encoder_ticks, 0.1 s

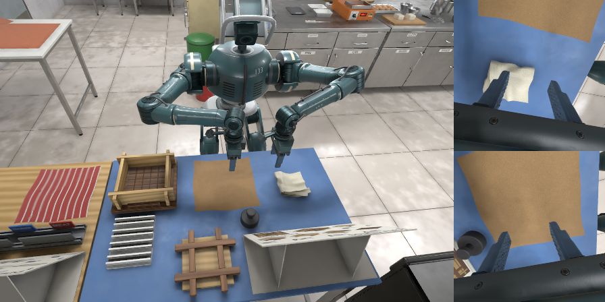R joints 94 30 -86 102 -85 96 -16, 436 -92 138, 0 -1 -100, -100 2 0, 60. L joints 114 28 -110 103 109 -78 -22, 434 89 136, 0 0 -100, -100 2 0, 60. Torso joints 320. Base. Camera 1060 -220 862, -68 12 -72, 13 99 4
3122,2392,1069,3214,1076,3138,1864,60,3341,2365,794,3217,3287,1164,1796,60,320,0,0,2048

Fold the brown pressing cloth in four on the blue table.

3122,2393,1069,3215,1077,3138,1864,60,3342,2365,794,3218,3287,1164,1796,60,320,0,-31,2048
